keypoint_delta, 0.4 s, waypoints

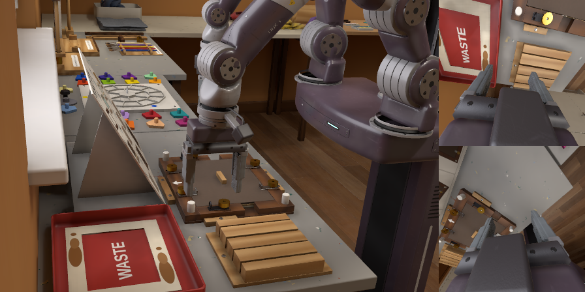R 2 397 1331, 0 100 -1, 38 1 92, 80. L 14 412 837, 0 100 0, 96 0 29, 79. Base. Camera 549, 2 37 93, 100 -6 0

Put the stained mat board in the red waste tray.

R500500500500500499500500499 L542489513504500501504502501 B500500500
